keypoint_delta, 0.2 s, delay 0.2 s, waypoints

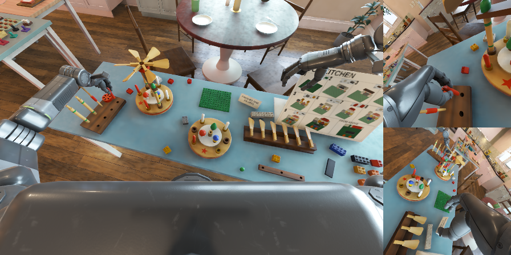R 380 374 375, 0 100 0, -91 0 42, 51, tips 15 14 124, 24 79 125, 6 80 125, -10 40 66, -21 39 60. L -457 575 533, 0 100 0, 16 0 -99, 5, tips 15 -37 124, 24 -56 125, 6 -58 125, -10 -40 60, -21 -40 54. Base. Head 0 62. Camera 705, 0 89 47, 100 0 0

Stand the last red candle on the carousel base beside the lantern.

R501500500503500497495500501t500500500i500500500r500499499l500500500 L515398492496500505507500496t502486495i498508497m499507497r500499497l500500498 B500500500 E500498
